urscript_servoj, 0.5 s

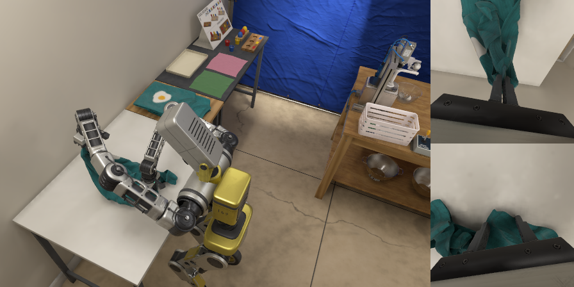R joints 104 9 -121 107 -84 59 94, 347 -1 18, 0 0 -100, 1 100 0, 56. L joints 119 6 -105 44 -68 93 -147, 589 75 317, 20 -1 -98, 7 100 0, 4. Torso joints 358. Base. Camera -274 738 1385, 25 -64 -73, -91 -41 4
servoj([1.8128, 0.1500, -2.1040, 1.8688, -1.4646, 1.0346, 1.6347]) # right
rq_move(126) # right
servoj([2.0691, 0.1005, -1.8332, 0.7631, -1.1919, 1.6209, -2.5715]) # left
rq_move(245) # left
set_torso([0.358])
set_base([0.000, 0.000, 0.0000])

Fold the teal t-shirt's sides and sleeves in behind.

servoj([1.7998, 0.1463, -2.1145, 1.8634, -1.4811, 1.0254, 1.6311]) # right
rq_move(145) # right
servoj([2.0695, 0.0983, -1.8330, 0.7584, -1.1921, 1.6220, -2.5737]) # left
rq_move(255) # left
